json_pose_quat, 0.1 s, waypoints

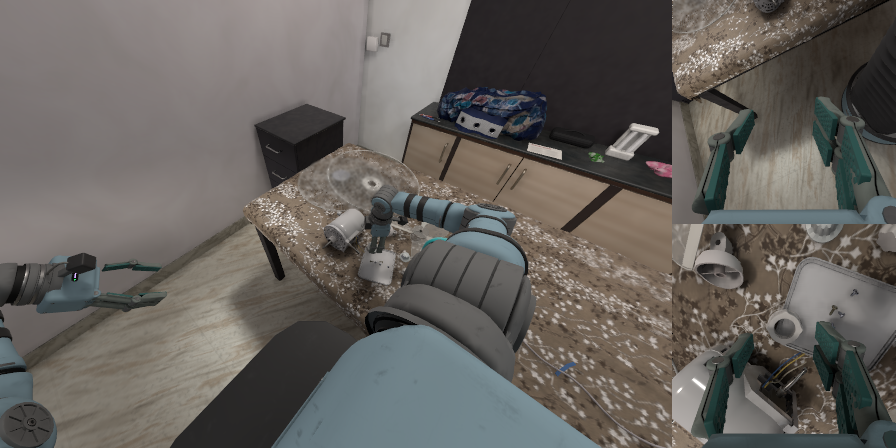R 287 -527 67, 9 -13 -99, -65 74 -16, 64. L 527 23 254, -11 -63 -77, -88 42 -22, 63. Camera 71 -60 702, 43 -51 -74, -76 -65 0
{"right": {"position": [0.287, -0.527, 0.067], "rotation": [0.020, -0.351, 0.933, -0.079], "gripper": 0.064}, "left": {"position": [0.527, 0.023, 0.254], "rotation": [0.220, 0.470, -0.813, 0.263], "gripper": 0.063}}

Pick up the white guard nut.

{"right": {"position": [0.286, -0.531, 0.041], "rotation": [0.023, -0.316, 0.945, -0.080]}}
